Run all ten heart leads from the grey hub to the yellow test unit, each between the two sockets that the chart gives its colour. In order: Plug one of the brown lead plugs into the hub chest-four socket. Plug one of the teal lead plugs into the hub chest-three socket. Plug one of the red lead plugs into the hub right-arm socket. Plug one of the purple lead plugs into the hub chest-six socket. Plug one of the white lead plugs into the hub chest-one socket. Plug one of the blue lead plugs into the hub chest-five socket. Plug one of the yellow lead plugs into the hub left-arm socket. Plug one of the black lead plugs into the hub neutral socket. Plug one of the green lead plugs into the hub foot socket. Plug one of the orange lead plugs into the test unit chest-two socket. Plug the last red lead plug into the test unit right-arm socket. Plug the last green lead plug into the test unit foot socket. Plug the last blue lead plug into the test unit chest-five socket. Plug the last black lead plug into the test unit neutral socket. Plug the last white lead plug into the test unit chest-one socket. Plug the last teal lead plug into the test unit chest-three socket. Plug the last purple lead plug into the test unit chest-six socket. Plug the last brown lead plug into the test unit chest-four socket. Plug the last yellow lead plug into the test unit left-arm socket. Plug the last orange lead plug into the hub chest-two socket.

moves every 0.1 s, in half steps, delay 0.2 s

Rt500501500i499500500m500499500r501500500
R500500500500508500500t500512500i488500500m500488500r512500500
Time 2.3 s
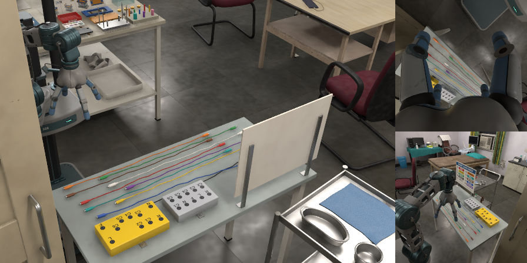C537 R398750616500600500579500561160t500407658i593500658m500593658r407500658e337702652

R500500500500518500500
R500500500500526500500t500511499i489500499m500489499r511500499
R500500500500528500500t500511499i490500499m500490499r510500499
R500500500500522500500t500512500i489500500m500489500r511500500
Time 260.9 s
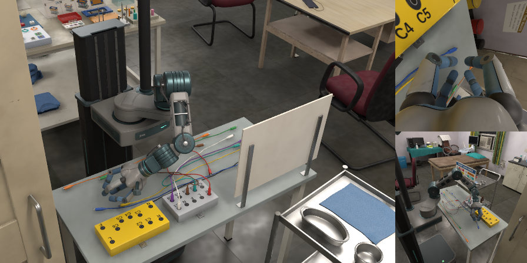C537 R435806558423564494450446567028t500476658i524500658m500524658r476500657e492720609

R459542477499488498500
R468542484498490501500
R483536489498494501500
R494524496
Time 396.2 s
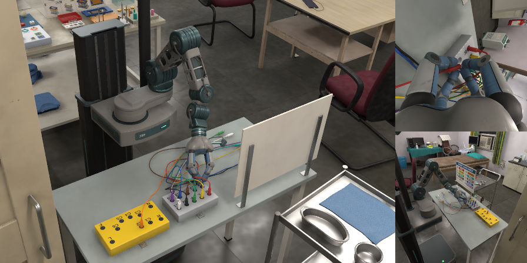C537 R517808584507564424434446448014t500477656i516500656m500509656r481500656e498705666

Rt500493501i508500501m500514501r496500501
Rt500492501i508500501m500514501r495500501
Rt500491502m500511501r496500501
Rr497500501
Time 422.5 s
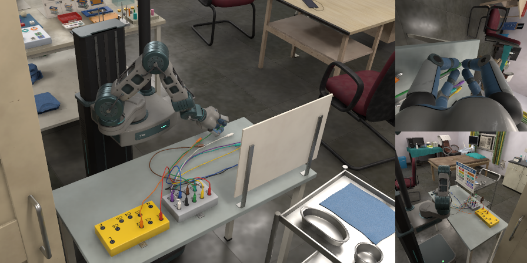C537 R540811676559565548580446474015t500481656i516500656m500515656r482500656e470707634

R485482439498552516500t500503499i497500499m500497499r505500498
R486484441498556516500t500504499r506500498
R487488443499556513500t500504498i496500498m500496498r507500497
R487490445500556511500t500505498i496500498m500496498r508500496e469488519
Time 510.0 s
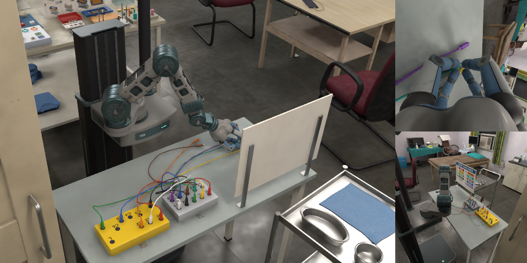C537 R559816656573564524565446447015t500482657i515500656m500516656r482500657e481710634

hold
hold
hold
R492484484499508503500
R481470469498518505500
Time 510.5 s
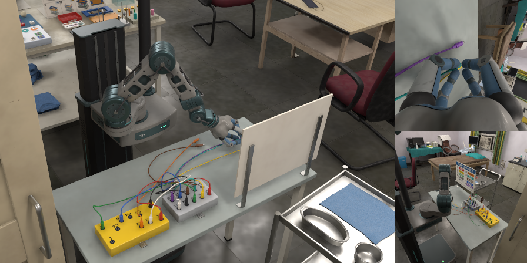C537 R559812656573565524565446447015t500482657i515500656m500516656r482500657e477707634

R472468455500532511500
R472474449503544514500t500504499i498500499m500498499r505500498
R474480448504550516500m500497499r506500498
R472484451504552516500t500505498i497500498m500497498r507500497
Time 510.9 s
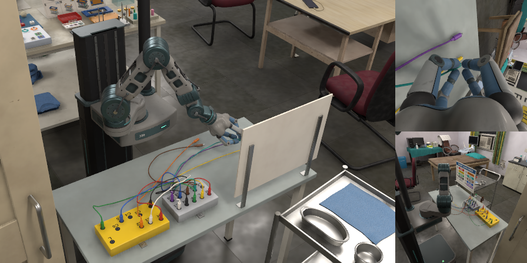C537 R556807650572567515561448439015t500482657i515500656m500516656r482500657e471702635

R473488452502554512500t500505497i496500498m500496498r508500496
R476490454502556510500t500506497i496500498m500496498r509500496
R476490456503556507500
R477492457502554506500r509500496
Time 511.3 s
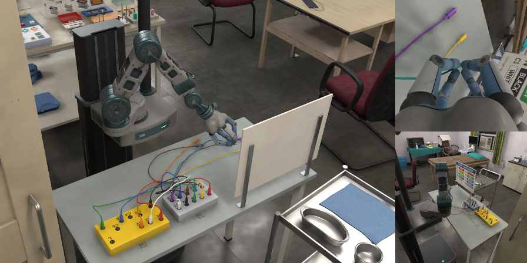C537 R550804639566574492540456419011t500483657i513500654m500513654r482500657e463699638

R477494457501554504500r510500496e515500516
R478494459500556504500e524500517
R479496457499556503500e527504515
R477496457496556500500e532506517
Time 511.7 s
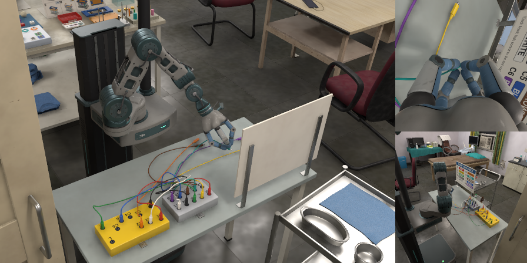C537 R545802630556577470508459409009t500483657i511500654m500512654r483500657e463698641

R477496457495554498500e537512518
R479496457495554498500
R476498456492554497500
R476498454490554495500i499500500m500499500r508500496
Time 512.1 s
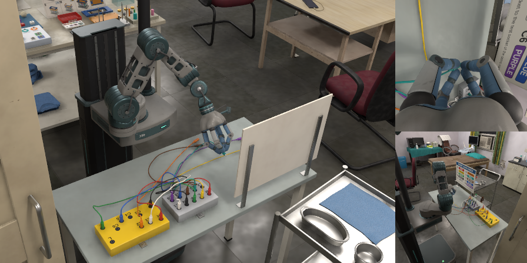C537 R539801620540577450472458414009t500483657i511500654m500512654r483500657e469699644

R476500454489552494500i498500499m500498499r509500495
R474500450486552492500i497500499
R470500445484552493500t500504498i501500500m500501500r506500497
R469504441485550495500t500504499i502500501m500502501r505500498
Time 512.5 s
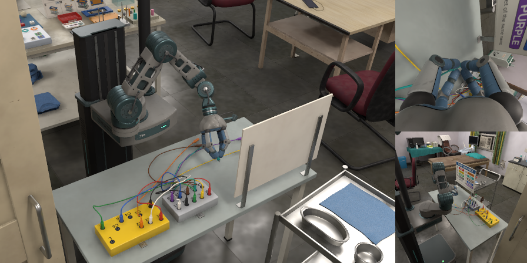C537 R534801610520573434441455433009t500483657i512500654m500512654r483500657e476704647

R460508425488540502500i501500500m500501500r506500497
R451514412494528511500t500503499i502500501m500502501r504500498
R455524427497514514500
R468532455500506511500
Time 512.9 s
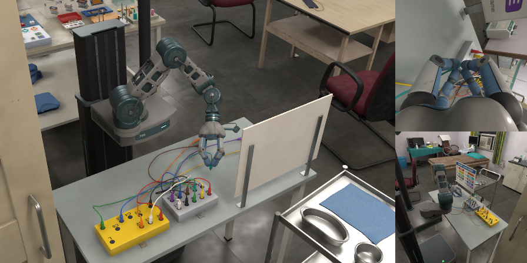C537 R526801597497566425421452462011t500483657i513500654m500513654r482500657e486709647

R485528482t500504498i499500500m500499500r506500498
R495520493t500503498i500500501m500501500r505500498
Rt500503499
Ri501500500
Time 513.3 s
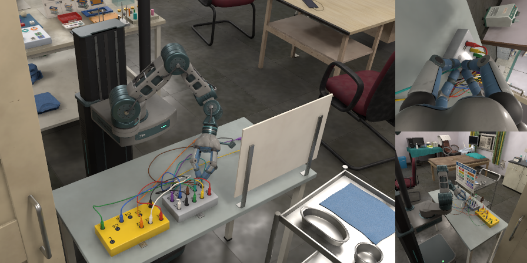C537 R519807586486564425422446468012t500483657i514500655m500514655r482500657e489713642

hold
hold
Rt500502499m500500501r504500498
Rt500499499i504500501m500503501r501500499
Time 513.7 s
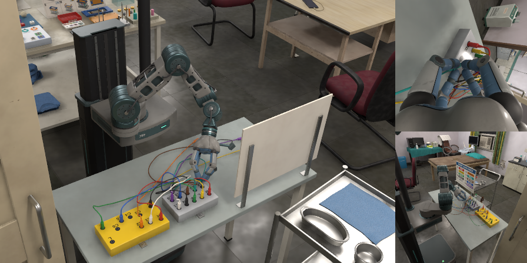C537 R519808586486564425422446468013t500483657i514500655m500515655r482500657e489713642

Rt500495500i507500502m500506502r497500500
Rt500495500i508500502m500507502r496500500
Rt500495500r496500500
hold
R501504502t500499500
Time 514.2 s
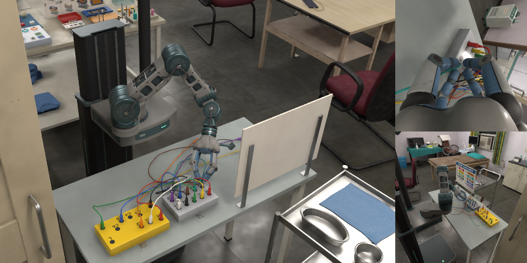C537 R519808586486564425422446468022t500479657i520500657m500520657r479500657e489713642

R500512506r498500501
R502518510t500504500i495500500m500495500r502500501
R504518511t500499500
R505516509i495500500m500495500r493500503
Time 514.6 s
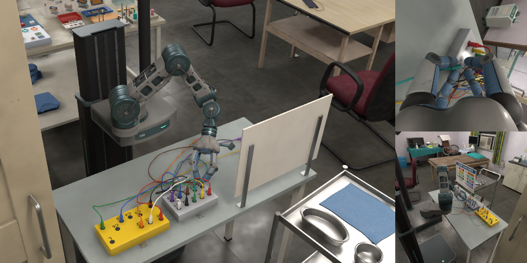C537 R518808586486564424422446468027t500477657i523500657m500522657r481500655e490714642

Ri495500500m500495500
Ri499500500m500495500
Rm500495500
R504508505i500500499m500495500
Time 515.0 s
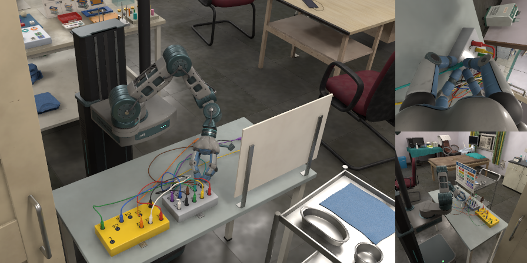C537 R518810588486564424422446469023t500475658i518500658m500517658r489500652e491715643

R505506509m500495500
R506502510m500494499
R504492511m500494499
R504480509t500504499i494500498m500494497r496500503
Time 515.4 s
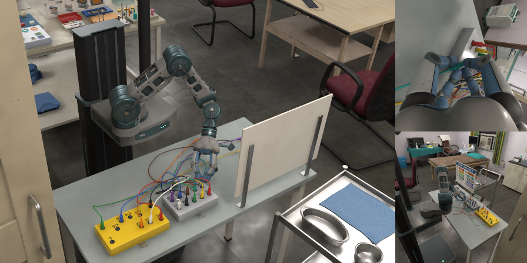C537 R519810588486564424422446468018t500475658i518500658m500512658r489500652e491715643

R501464508t500507497i489500495m500492494r508500497
R500466504t500506498i491500496m500494496
R501482502t500502501i498500501m500500502r501500502
R500494500r500500503
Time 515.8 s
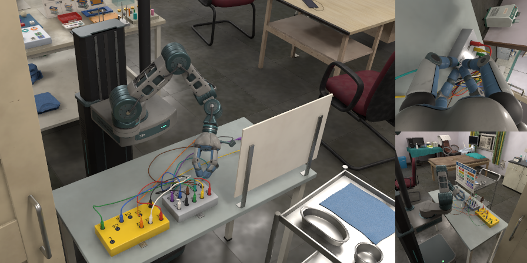C537 R519806590487564425422446468008t500478656i515500656m500505656r483500656e489712644

Rt500501502i497500501r501500502
Rt500504500i495500499r504500500
Rt500505500i493500499r506500500
Rt500505500i493500499r506500499
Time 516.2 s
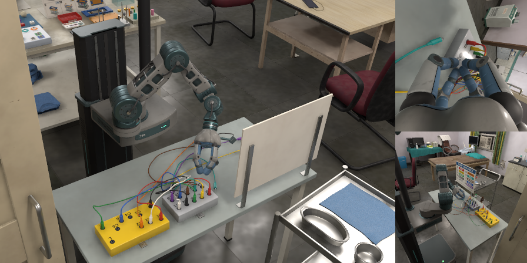C537 R520804590487564425422446468006t500481657i515500658m500506658r483500658e488711644

Rt500504500i492500499r507500499
Rt500505500i492500498m500499499r508500498
Rt500505500r508500498
Rt500505500i492500497r508500498
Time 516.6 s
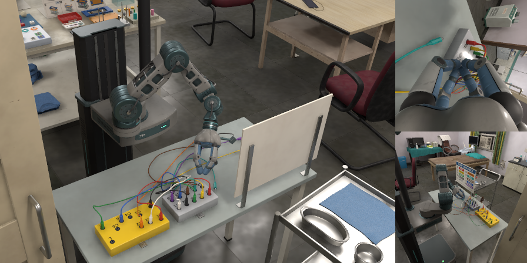C537 R520804590486564425422446468001t500487657i514500660m500507658r486500659e488711644

Ri494500497r506500498
Rt500504498i489500495m500493496r510500495
R500498500t500504497
R507488506497494499500t500500498i493500496m500498497r506500496
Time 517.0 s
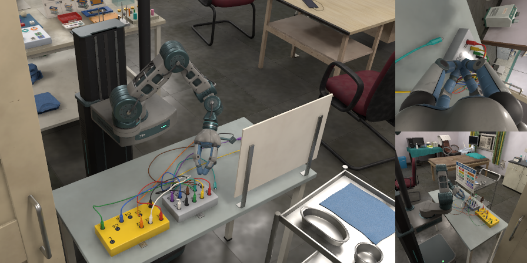C537 R519804590486564425422446468000t500490659i513500660m500508659r487500660e488711644

R515476516497488499500t500493499i504500497m500508499r496500497
R529488530497482499500t500487500i512500497m500516499r489500498
R544508541500480500500i512500498m500515500r489500499
R540522536501482502500t500492501
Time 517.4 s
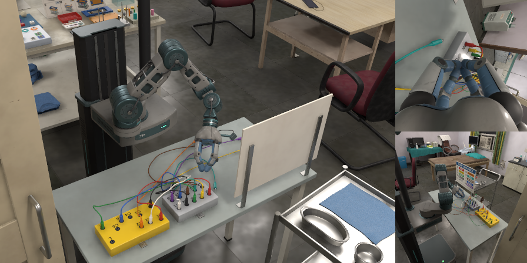C537 R522801592491563423424446464006t500486657i514500659m500512657r486500658e487709645

R526526522503488501500t500497500i504500500r496500500
R510518509
R503508503i499500500
R503502501i499500500
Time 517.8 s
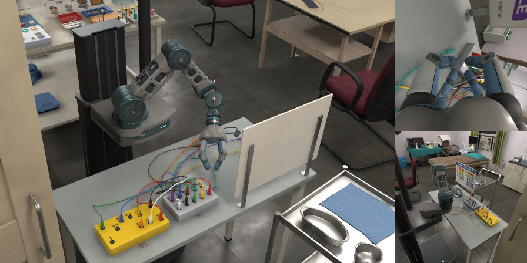C537 R529805599499564423429446456029t500476658i525500657m500524657r476500658e489711649

hold
R500500500m500499500
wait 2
R505508485
R511518472501500502500
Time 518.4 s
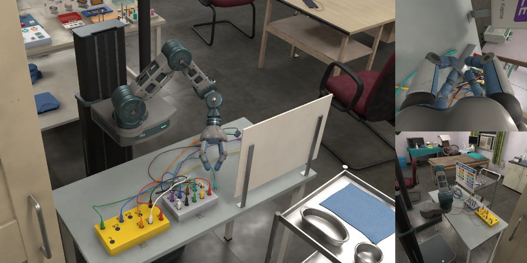C537 R529805599499564423429446455029t500476657i524500657m500524657r476500658e490712649

R515532460
R516540459
R511542468500502500500
R506536483
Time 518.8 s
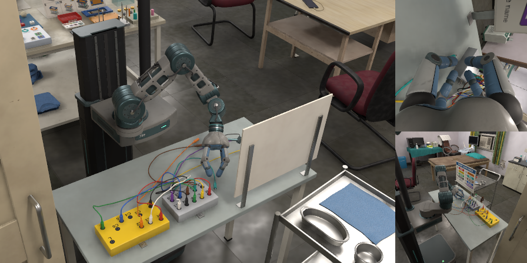C537 R531810593498564423429445456028t500476657i524500657m500524657r476500658e493714647

R502526495
R500520500
R500512500
Rt500504500i495500500m500495500r505500500
